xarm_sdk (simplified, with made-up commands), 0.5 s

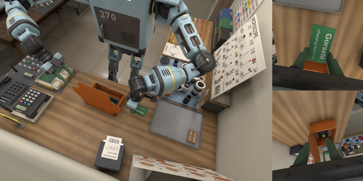R 432 -141 969, 4 62 -78, -100 6 0, 43. L 433 252 905, 0 -1 -100, 100 -8 0, 49. Base. Camera 761 335 1612, -52 -14 -85, -35 93 7
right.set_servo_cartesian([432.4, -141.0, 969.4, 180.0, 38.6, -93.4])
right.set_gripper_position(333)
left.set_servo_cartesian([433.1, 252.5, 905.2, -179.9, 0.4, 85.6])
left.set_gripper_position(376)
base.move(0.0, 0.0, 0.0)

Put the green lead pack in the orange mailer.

right.set_servo_cartesian([432.5, -141.1, 969.5, 180.0, 38.6, -93.4])
left.set_servo_cartesian([423.0, 120.2, 902.9, -179.9, 0.4, 85.6])
left.set_gripper_position(332)
